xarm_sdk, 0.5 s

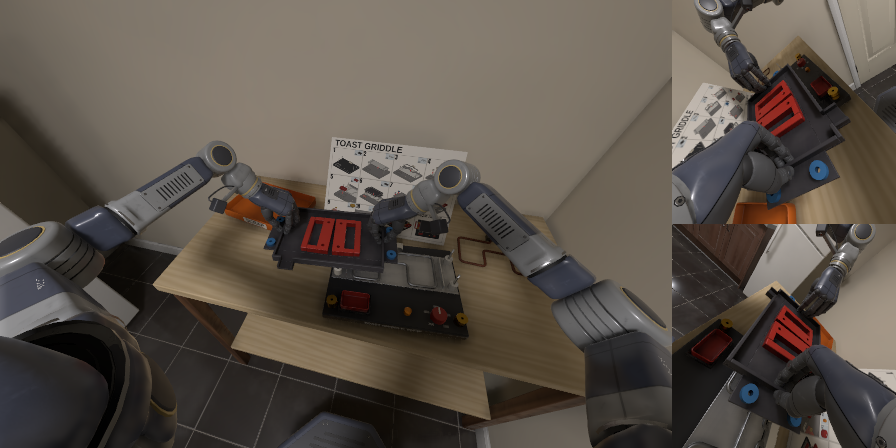R 549 -12 150, 7 1 -100, 0 100 1, 1, tips 16 39 124, 23 54 126, 4 56 126, -13 57 122, -28 50 110. L 527 257 149, 7 1 -100, -17 99 0, 1, tips 15 -39 124, 22 -54 126, 4 -56 125, -13 -58 122, -27 -51 109. Base. Camera 115 19 627, 69 15 -71, 21 -98 0
right.set_servo_cartesian([549.5, -12.1, 149.6, 179.4, 4.1, -179.8])
right.set_gripper_position(9)
right.move_thumb(15.5, 38.8, 124.1)
right.move_index(22.6, 53.8, 125.7)
right.move_middle(4.0, 55.7, 125.6)
right.move_ring(-12.9, 57.0, 122.1)
right.move_little(-28.0, 50.0, 109.5)
left.set_servo_cartesian([527.5, 256.7, 149.4, -179.9, 3.9, -170.4])
left.set_gripper_position(10)
left.move_thumb(14.9, -39.1, 124.0)
left.move_index(21.7, -54.1, 126.0)
left.move_middle(4.1, -56.2, 125.1)
left.move_ring(-13.2, -57.5, 121.8)
left.move_little(-27.4, -51.2, 109.3)
base.move(0.0, 0.0, 0.0)

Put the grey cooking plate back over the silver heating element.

right.set_servo_cartesian([572.0, -119.8, 150.8, 179.4, 4.1, -180.9])
right.set_gripper_position(0)
right.move_thumb(18.3, 58.8, 116.1)
right.move_index(20.4, 41.0, 120.2)
right.move_middle(4.4, 48.8, 122.3)
right.move_ring(-12.4, 52.2, 120.2)
right.move_little(-27.9, 49.9, 109.5)
left.set_servo_cartesian([553.3, 149.4, 151.3, -179.8, 3.9, -170.9])
left.set_gripper_position(0)
left.move_thumb(18.0, -58.0, 116.0)
left.move_index(19.7, -40.1, 120.0)
left.move_middle(3.9, -50.2, 122.5)
left.move_ring(-12.6, -52.9, 120.0)
left.move_little(-27.3, -51.7, 109.4)
base.move(-0.1, 0.0, 0.0)
